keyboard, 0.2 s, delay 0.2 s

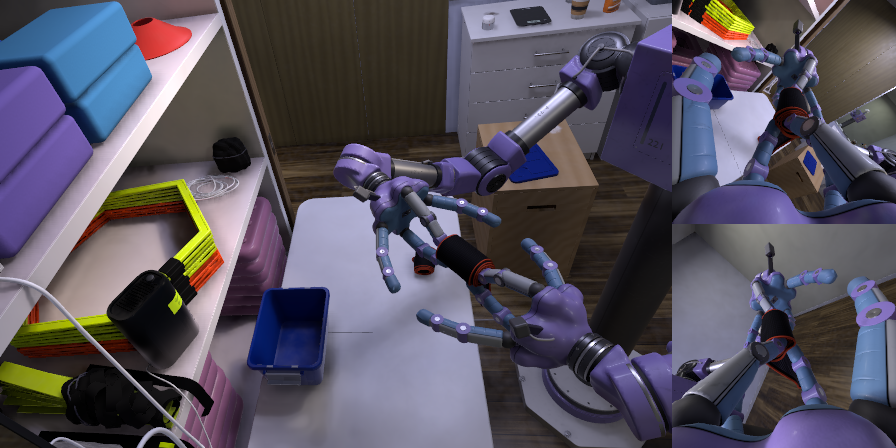R 103 609 530, 54 13 -83, -7 99 11, 3, tips 0 -8 182, 116 0 177, 4 15 182, -115 0 177. L 147 608 460, -54 14 83, -7 -99 12, 3, tips 0 8 182, 115 0 177, 4 -14 184, -116 0 177. Camera 1140, -10 69 71, 99 15 0

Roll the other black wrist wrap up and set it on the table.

R> x3 L> x3
